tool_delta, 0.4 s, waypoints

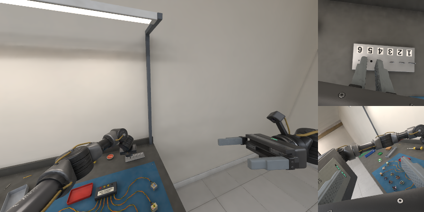R 208 209 235, -100 7 -1, 1 28 96, 110. L -223 615 648, -9 89 45, 98 0 20, 16. Base. Camera 669, 0 32 95, 100 0 0

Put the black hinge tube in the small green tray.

R500499500 L497501519500500501500 B500500500
